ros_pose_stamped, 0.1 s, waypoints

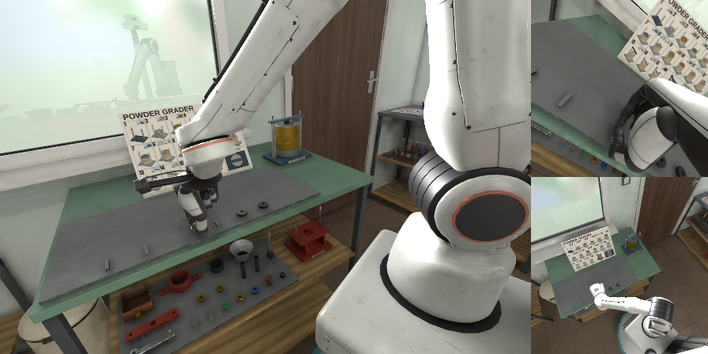R 540 173 25, 2 -1 -100, 96 -26 3, 0, tips 25 52 155, 26 81 157, 9 61 97, -14 57 86, -30 57 78. Base. Camera 56 403 392, 63 -64 -43, -73 -68 -6
pose: {position: {x: 0.5402, y: 0.1726, z: 0.0249}, orientation: {x: 0.795, y: 0.606, z: 0.006, w: 0.012}}
gripper: {position: 0.0000}
thumb: {thumb_x: 0.0246, thumb_y: 0.0520, thumb_z: 0.1547}
index: {index_x: 0.0259, index_y: 0.0806, index_z: 0.1571}
middle: {middle_x: 0.0094, middle_y: 0.0608, middle_z: 0.0966}
ring: {ring_x: -0.0139, ring_y: 0.0574, ring_z: 0.0865}
little: {little_x: -0.0299, little_y: 0.0572, little_z: 0.0779}
base: {forward: 0.0000, left: 0.0000, turn_left: 0.000}

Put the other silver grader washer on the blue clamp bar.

pose: {position: {x: 0.5402, y: 0.1726, z: 0.0349}, orientation: {x: 0.795, y: 0.607, z: 0.006, w: 0.012}}
thumb: {thumb_x: 0.0247, thumb_y: 0.0544, thumb_z: 0.1535}
index: {index_x: 0.0262, index_y: 0.0782, index_z: 0.1559}
middle: {middle_x: 0.0094, middle_y: 0.0630, middle_z: 0.0953}
ring: {ring_x: -0.0140, ring_y: 0.0578, ring_z: 0.0852}
little: {little_x: -0.0291, little_y: 0.0571, little_z: 0.0776}
base: {forward: 0.0001, left: 0.0002, turn_left: 0.000}
